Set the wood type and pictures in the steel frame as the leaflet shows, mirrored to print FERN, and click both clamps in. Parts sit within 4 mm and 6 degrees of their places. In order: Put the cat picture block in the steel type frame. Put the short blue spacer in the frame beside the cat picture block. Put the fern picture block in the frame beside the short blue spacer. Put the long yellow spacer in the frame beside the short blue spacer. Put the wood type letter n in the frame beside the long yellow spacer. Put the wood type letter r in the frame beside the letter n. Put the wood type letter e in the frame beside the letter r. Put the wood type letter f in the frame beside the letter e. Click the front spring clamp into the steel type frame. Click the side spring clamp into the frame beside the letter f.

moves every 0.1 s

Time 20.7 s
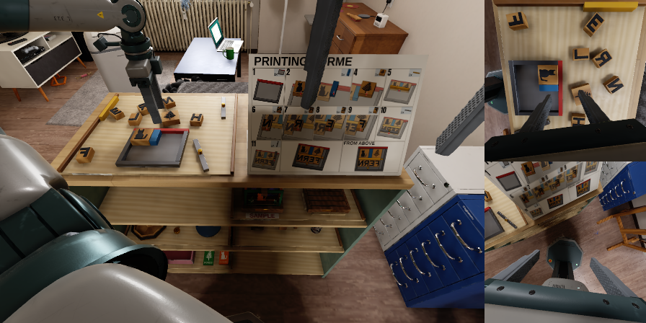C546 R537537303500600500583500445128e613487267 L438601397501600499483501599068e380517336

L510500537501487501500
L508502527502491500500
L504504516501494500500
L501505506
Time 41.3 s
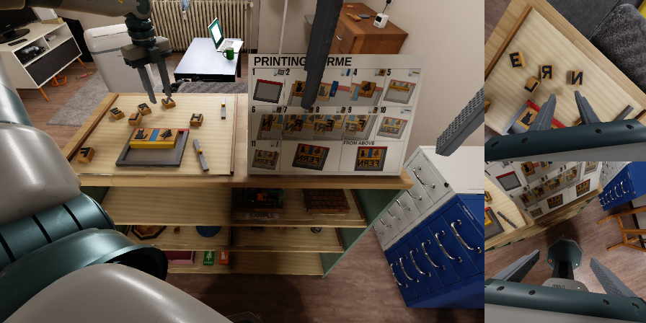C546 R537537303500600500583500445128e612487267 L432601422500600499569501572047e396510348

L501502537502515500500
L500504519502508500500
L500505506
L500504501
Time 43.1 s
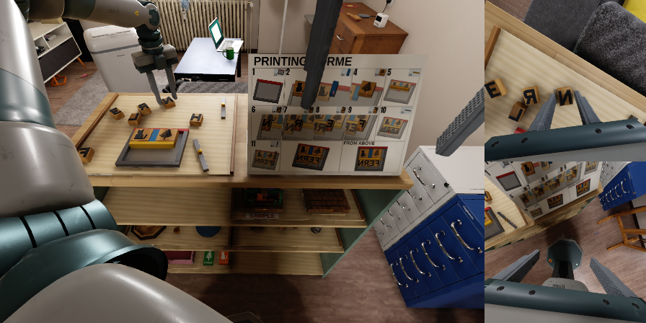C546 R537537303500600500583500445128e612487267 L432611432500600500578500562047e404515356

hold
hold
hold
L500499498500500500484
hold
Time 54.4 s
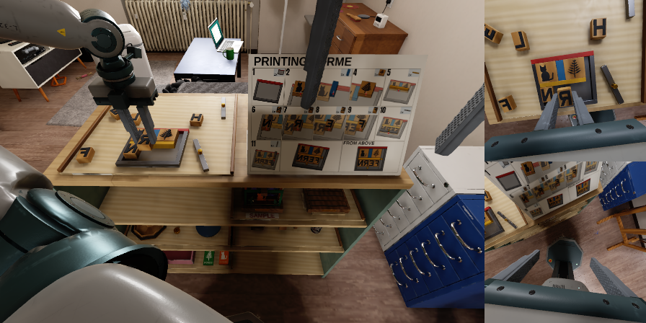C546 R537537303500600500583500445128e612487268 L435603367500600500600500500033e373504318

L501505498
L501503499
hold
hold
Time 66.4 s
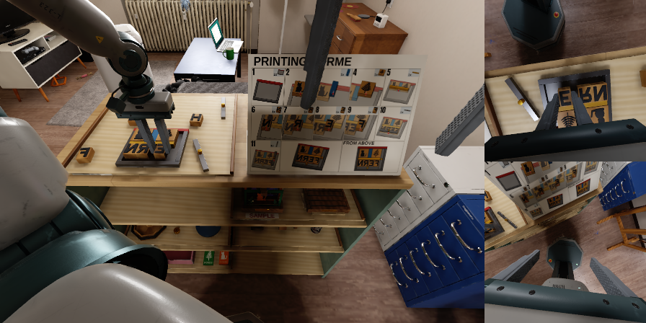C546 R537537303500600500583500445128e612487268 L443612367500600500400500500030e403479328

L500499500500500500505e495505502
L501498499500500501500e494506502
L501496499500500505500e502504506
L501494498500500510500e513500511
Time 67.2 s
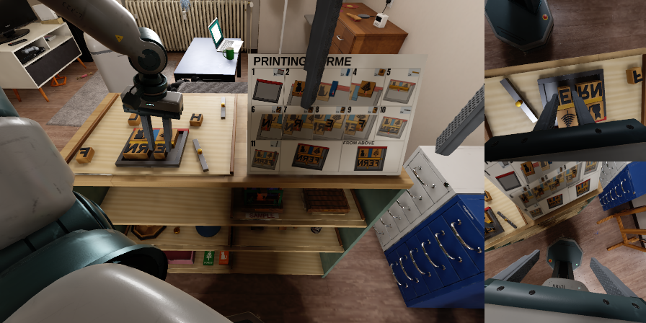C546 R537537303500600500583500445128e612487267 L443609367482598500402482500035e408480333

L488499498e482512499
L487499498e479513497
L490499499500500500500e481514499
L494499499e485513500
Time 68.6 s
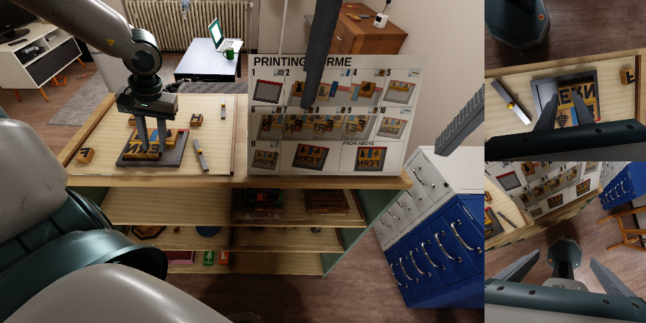C546 R537537303500600500583500445128e612487268 L439609367481598500402481500035e399486332

L500496499
L500491499
L498483498500501500500
L494476498499505500500
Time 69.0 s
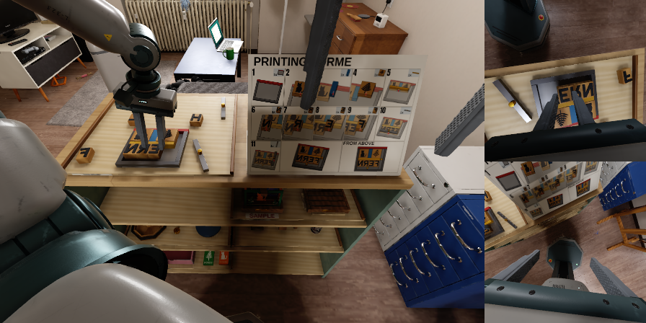C546 R537537303500600500583500445128e612487267 L438606367481598500402481501035e399485330

L480476497497516498500
L464481496495529496521
L451490494494539495500
L444496494494544495500
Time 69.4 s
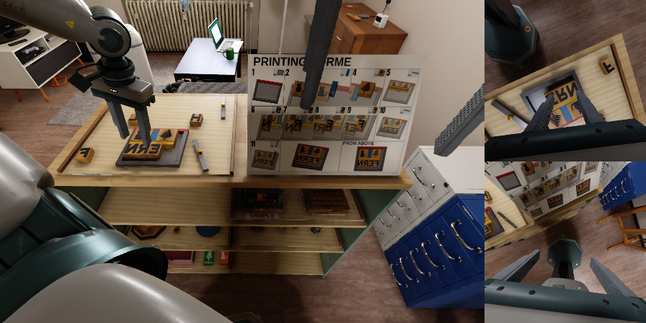C546 R537537303500600500583500445128e612487268 L427601366486599501407487533056e385488318

L443499494494546495500
L443499494495547495500
L443499494496547495500
L442499494497547495500
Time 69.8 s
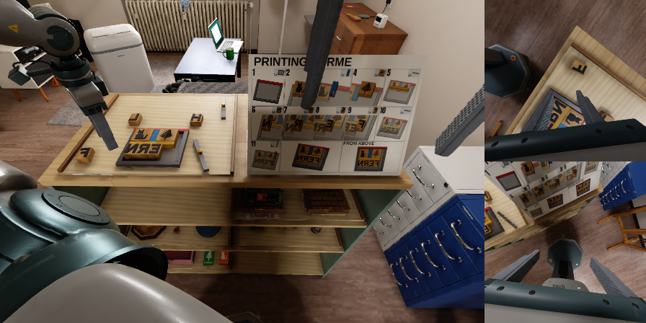C546 R537537303500600500583500445128e613487268 L408601365494600501437496578056e371496302

L442500494497546495500
L445500494498544496500
L458502495499533497500
L474504497500521498500
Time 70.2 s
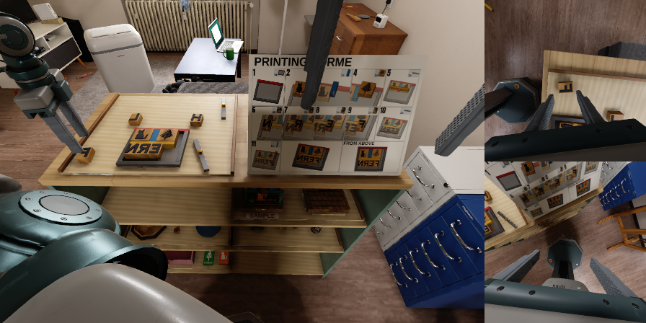C546 R537537303500600500583500445128e613487268 L391601363500600500478500598056e363502289

L488505498
L496505498
L499504499500501501500
L500503498
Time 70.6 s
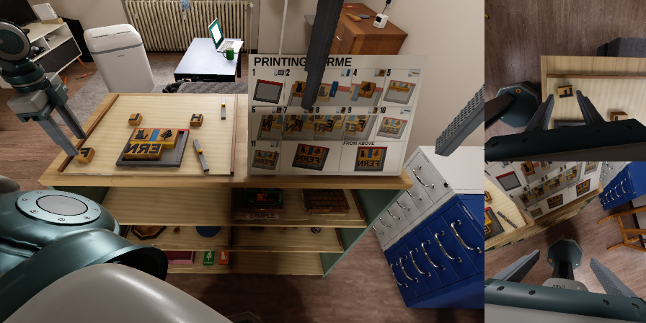C546 R537537303500600500583500445128e613487268 L389603363500600500484500599056e362504288

hold
hold
hold
L500504499
L500509500
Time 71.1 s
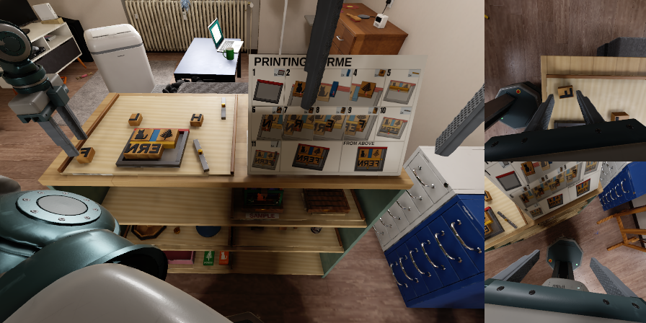C546 R537537303500600500583500445128e613487268 L389604363500600500484500599056e362504289

L500515500
L500517500
L500516499
L500513499
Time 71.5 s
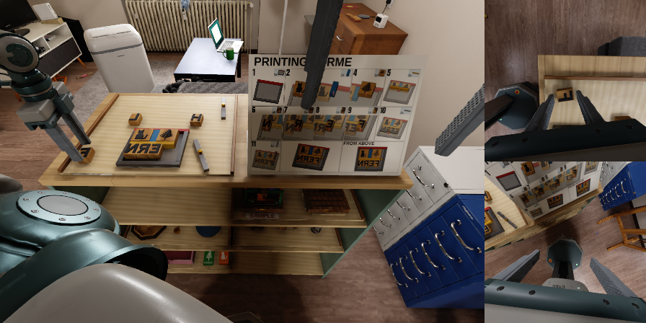C546 R537537303500600500583500445128e613487268 L389610363500600500484500599056e362506291

L500508499
L500504499
hold
hold
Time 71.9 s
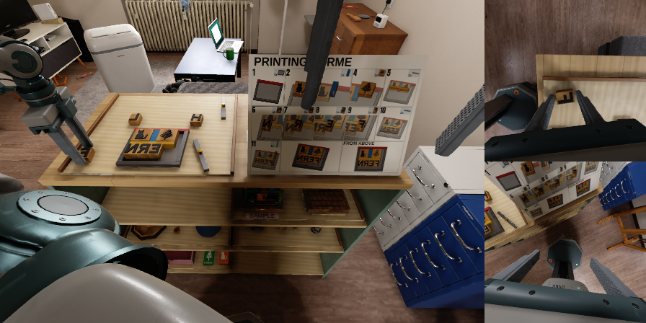C546 R537537303500600500583500445128e613487268 L389612364500600500484500599056e362507292

L500499498500500500484
hold
hold
L501499499
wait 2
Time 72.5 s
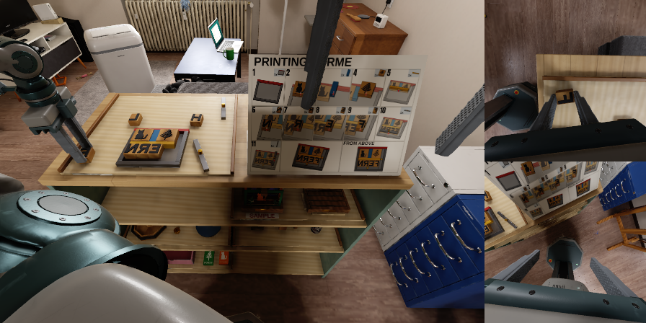C546 R537537303500600500583500445128e613487268 L389612363500600500484500599043e362507292

hold
L500495499
L500489499
L500477499
L503469498
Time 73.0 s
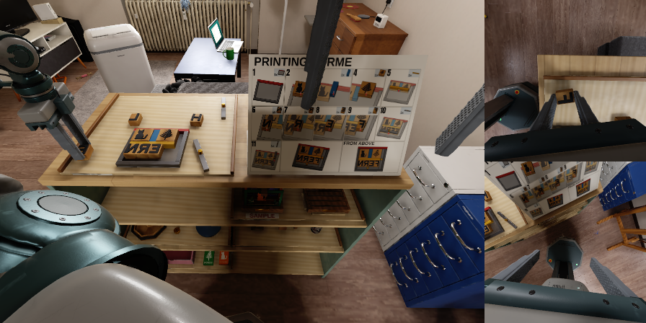C546 R537537303500600500583500445128e613487268 L389608364500600500484500599043e362506291

L513469498
L527476498500502500500
L548487498500504500500
L566494498500506500500
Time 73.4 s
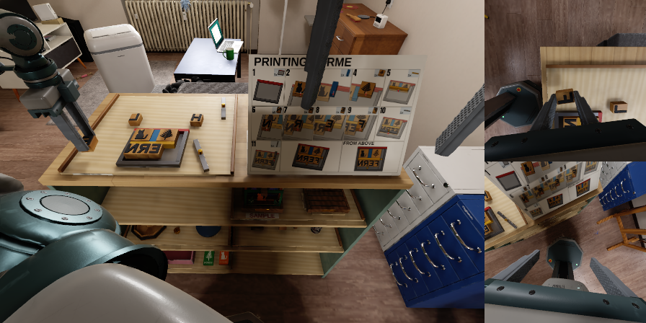C546 R537537303500600500583500445128e613487268 L399601364500600500486500599043e363503291

L579498498500506500500
L585499498500507499500
L585499497500507499500
L583499497500507499500e515527562
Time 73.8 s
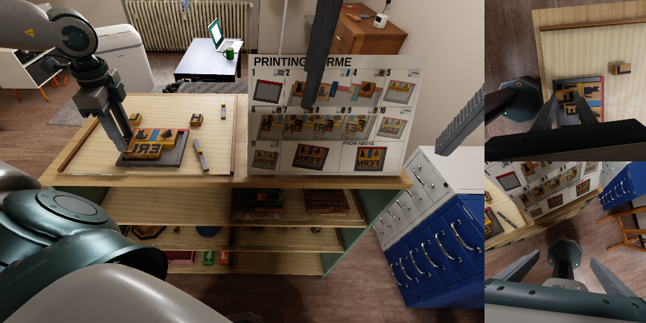C546 R537537303500600500583500445128e613487268 L427601363499600500494500600043e366506307

L573500497500506499500
L562501497500505499500
L542503498
L524504498
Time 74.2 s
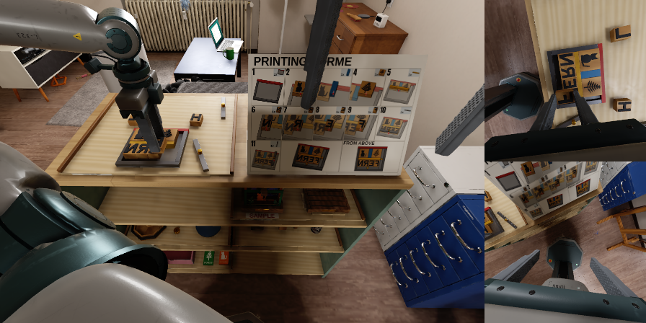C546 R537537303500600500583500445128e612487267 L446601363499600500500500600043e372515325

L510506499
L504506499
L501505499
L501503499
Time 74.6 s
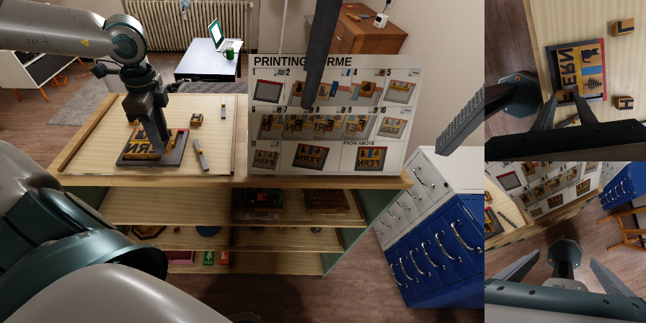C546 R537537303500600500583500445128e612487268 L448604363500600500500500600043e373518328

hold
hold
hold
L499504499500501499500
L499509499
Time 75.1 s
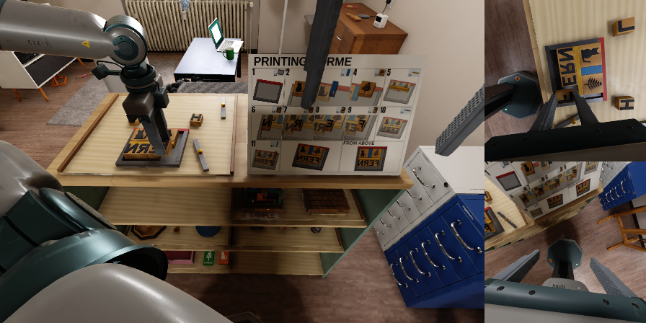C546 R537537303500600500583500445128e612487268 L448604363500600500500500600043e373518328

L499514500
L500516500
L500515499
L500511498
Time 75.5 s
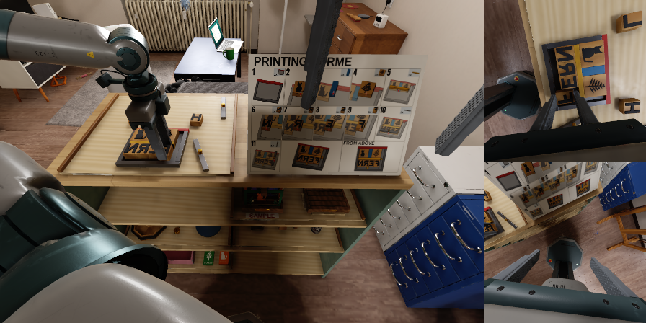C546 R537537303500600500583500445128e612487268 L448610364501600500501500600043e372521329

L498506499
L497502499
hold
L498499499500500500510
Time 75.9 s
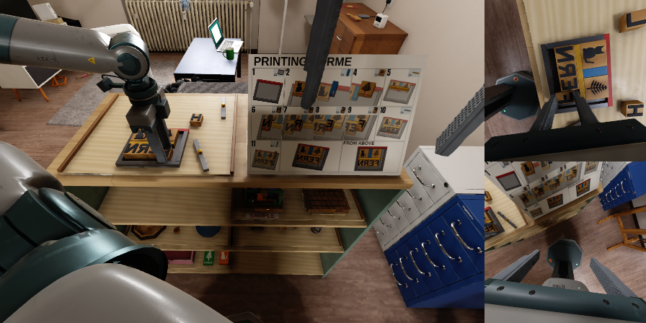C546 R537537303500600500583500445128e612487268 L447611364501600500501500600043e372522329

L499499498500500500505
hold
L500496498502500501500
L500494499503499501500
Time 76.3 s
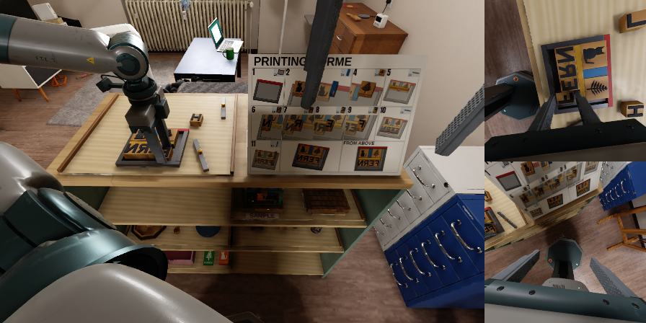C546 R537537303500600500583500445128e612487268 L447611363501600500501500600048e372522329

L500493503505499501500
L501495507507500500500
L501497509509500500500
L500498510509500500500
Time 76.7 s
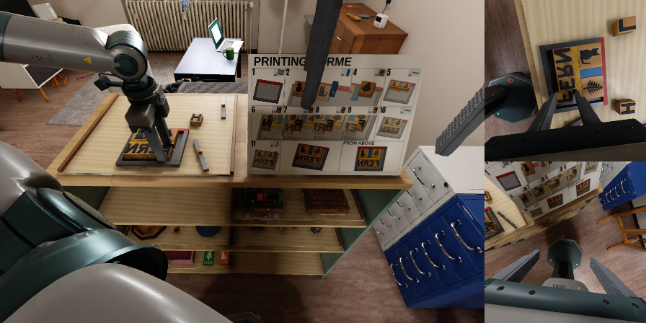C546 R537537303500600500583500445128e612487268 L447610366500600507500493600048e372520328

L500498508507500500500
L500498505
hold
hold
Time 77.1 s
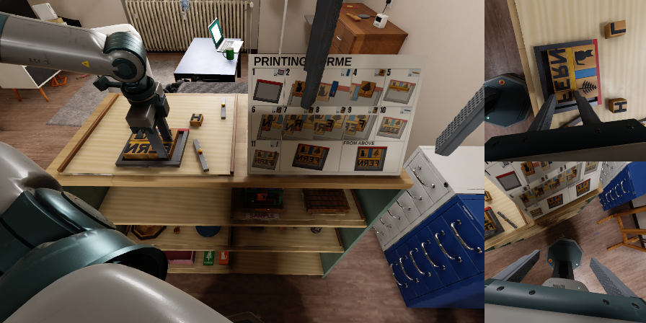C546 R537537303500600500583500445128e612487268 L447609368500599513500487599048e372520327

L500499498
L500499497
hold
hold
L500498498
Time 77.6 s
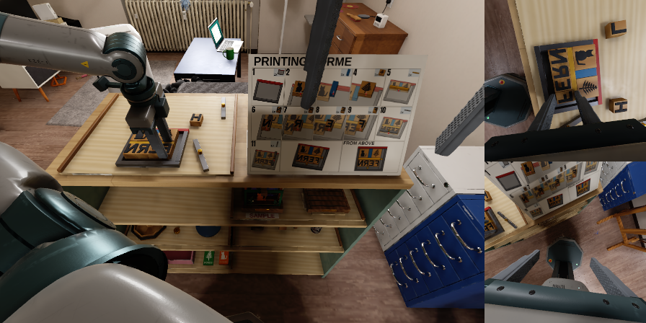C546 R537537303500600500583500445128e612487268 L447609368500599513500487599048e371519327

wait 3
L500496499
L501491499
L502482499500499499500
L505475498500498499500e502488496
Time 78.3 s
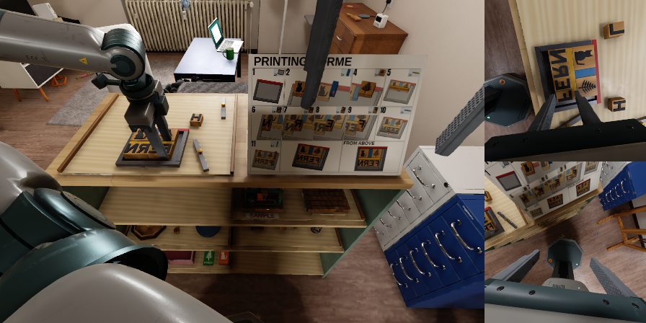C546 R537537303500600500583500445128e612487267 L447607367500599513500487599048e372518326

L515476498499494497500e507491504
L528482497497489495477e513495515
L541490496495484492500e522490523
L549496496494480491500e530480526
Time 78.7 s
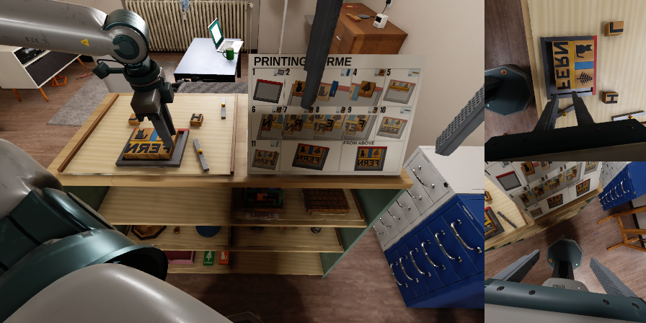C546 R537537303500600500583500445128e613487268 L454601367503599511489490599025e375515330

L550498497495480491500
L548500496495481491500
L538501497496485493500
L524503497497490495500
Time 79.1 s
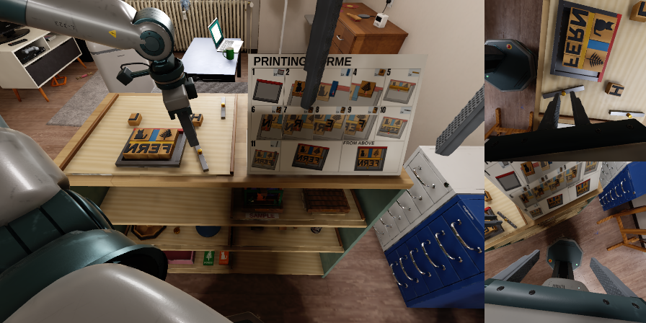C546 R537537303500600500583500445128e612487267 L470601366510599506467498594025e386506337

L512505499
L505506499
L501505499
L500503498500500499500
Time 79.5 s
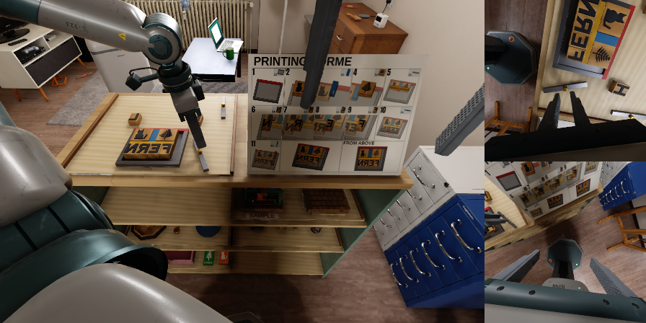C546 R537537303500600500583500445128e612487267 L473603367512599505463500593025e389506339

hold
hold
hold
L500504499
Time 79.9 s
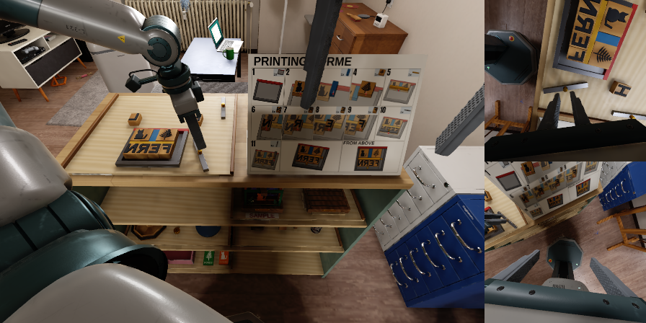C546 R537537303500600500583500445128e612487267 L473603366513599505463500593025e388507339

L500510499
L500516499
L500518499
L500516500
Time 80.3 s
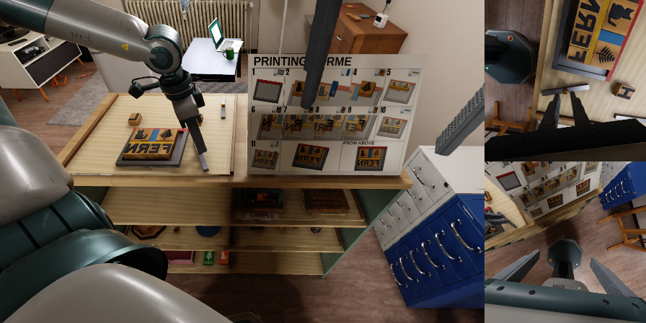C546 R537537303500600500583500445128e612487268 L473608367513599505463500593025e389508341

L500513499
L500508499
L500505498
hold
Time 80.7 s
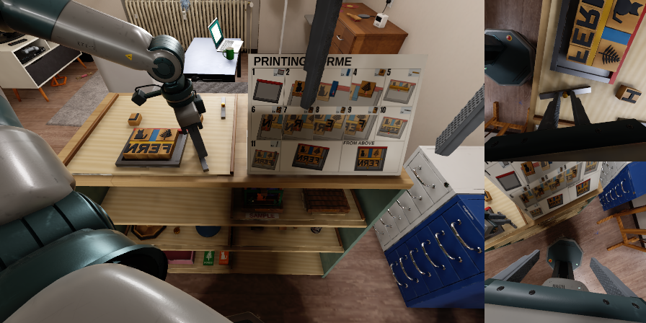C546 R537537303500600500583500445128e612487267 L473612367513599505463500593025e390510343

hold
hold
L500499499500499500482
hold
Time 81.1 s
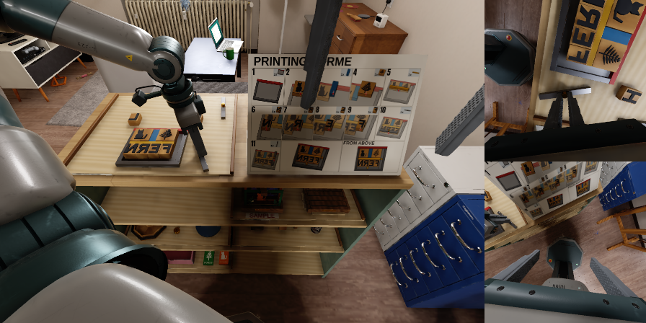C546 R537537303500600500583500445128e612487268 L473612367513599505462500593012e390510343

hold
hold
hold
L500499499501500500504
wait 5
L500495498
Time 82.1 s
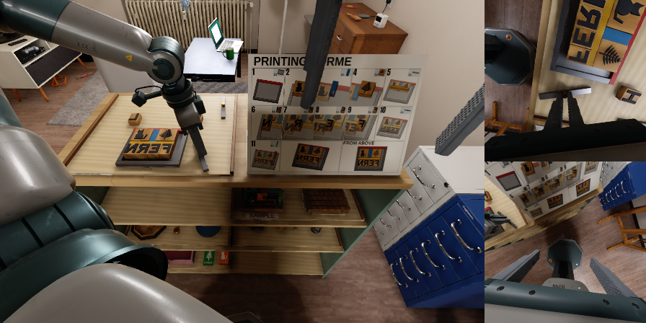C546 R537537303500600500583500445128e612487268 L473612367513599506462500593012e390510343

L500489498
L500477498500501500500
L499468498500503500500
L494468497500510501500
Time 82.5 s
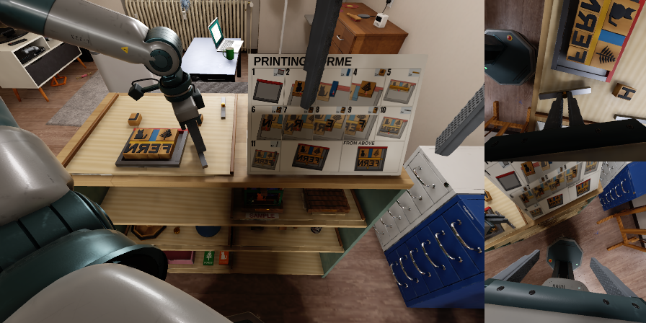C546 R537537303500600500583500445128e612487267 L473606367513599506463500593012e388508340

L487476495500520502500
L475486493500536504500
L466494492500549505500
L460498490500557505500
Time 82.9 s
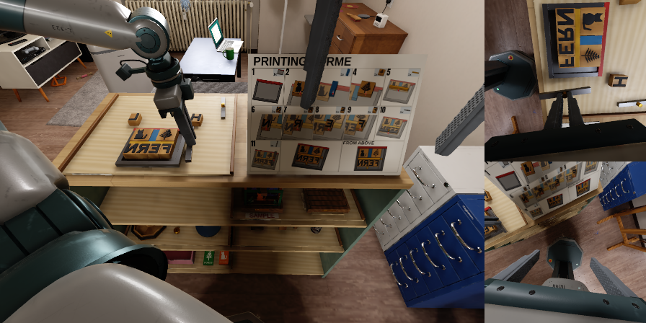C546 R537537303500600500583500445128e612487268 L466600365511599502497498600012e380514336

L458499489500560504500e470548487
L459499489499560503500e476528483
L460499489499559503500e482511481
L460499489498558502500e486496478
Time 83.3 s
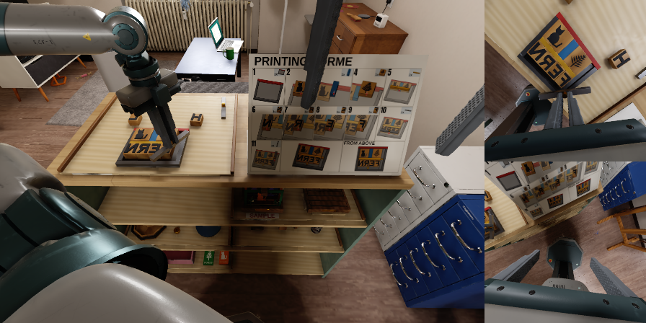C546 R537537303500600500583500445128e613487267 L453600362508600495561499579012e371526329

L459499489497558501500e486494477
L459499490496557500500e488490477
L463499491496551499500
L470501492497542499500
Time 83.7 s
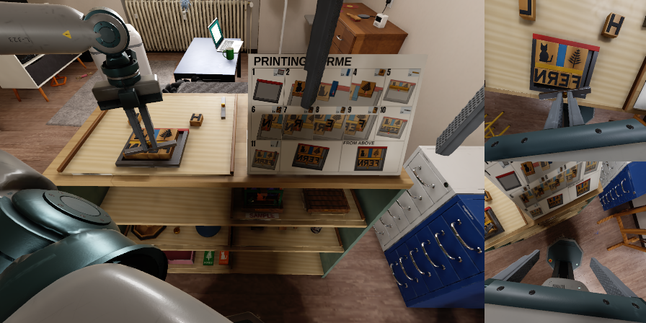C546 R537537303500600500583500445128e613487268 L440600359502599488597501525012e367522321

L481503494498528499500
L490505496499515500500
L496506498500506500500
L499506499
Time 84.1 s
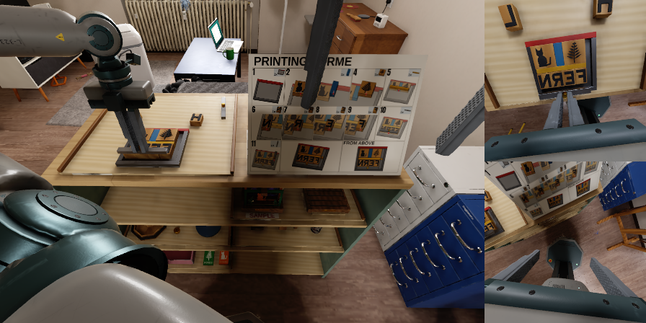C546 R537537303500600500583500445128e613487268 L435602358500599486600500501012e366522319

L500505499
hold
hold
hold
L501502499
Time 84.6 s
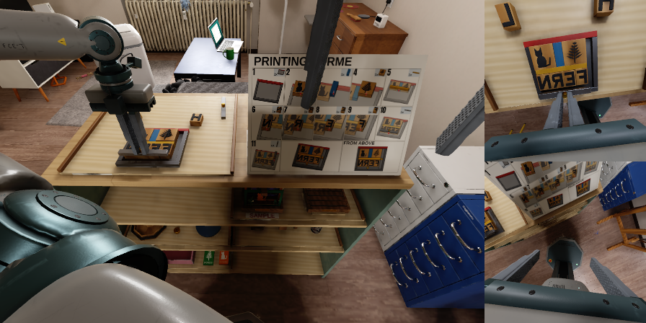C546 R537537303500600500583500445128e613487268 L435604358500599486600500500012e366522319

L501506500
L501509500500501500500
L500510500
L500509499
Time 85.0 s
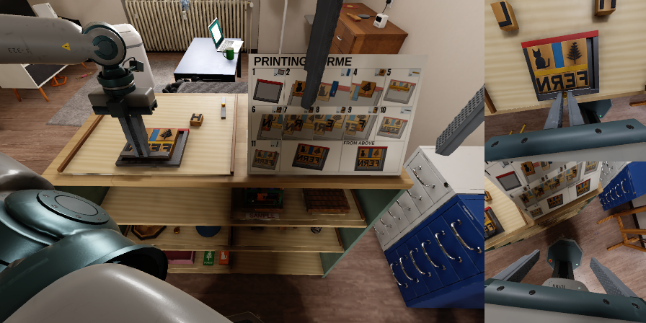C546 R537537303500600500583500445128e613487267 L435607358500599486600500500012e366523320

L500509498
L500508498
L500507499
L501506499
